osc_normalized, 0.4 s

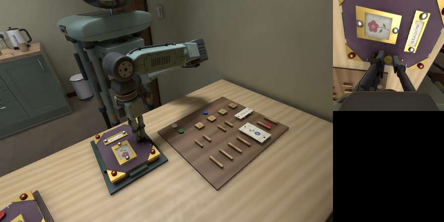R 570 -203 922, 0 0 -100, -100 -5 0, 20. Base. Camera 1003 -375 1324, -66 48 -58, 64 76 -10

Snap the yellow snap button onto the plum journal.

[-0.001, 0.002, -0.019, 0.000, 0.000, 0.000, 1.00, 0.000, 0.000, 0.000]
